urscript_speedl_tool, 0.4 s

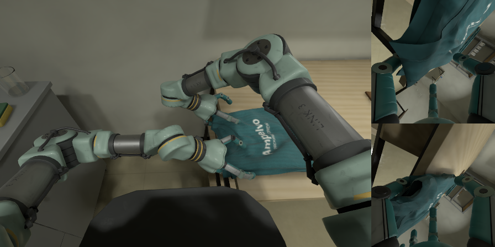R 158 499 452, 82 56 11, 55 -83 8, 95, tips 0 -54 147, 49 28 147, -49 28 147. L 165 498 255, 85 53 4, 22 -42 88, 93, tips 0 53 147, 48 -28 147, -47 -28 146. Base. Head -3 50. Camera 536, 0 77 64, 100 0 0

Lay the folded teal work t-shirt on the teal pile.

speedl(in_tool([0.001, -0.005, -0.005, 0.00, 0.00, 0.00]), a=5) # right
rq_move(133) # right
set_thumb([0.000, 0.014, 0.000]) # right
set_index([-0.033, -0.019, 0.000]) # right
set_middle([0.032, -0.019, 0.000]) # right
speedl(in_tool([0.005, -0.003, -0.004, 0.00, 0.00, 0.00]), a=5) # left
rq_move(136) # left
set_thumb([0.000, -0.014, 0.000]) # left
set_index([-0.032, 0.019, 0.000]) # left
set_middle([0.033, 0.020, 0.000]) # left
set_base([0.000, 0.000, 0.000])
set_head([0.00, 0.00])
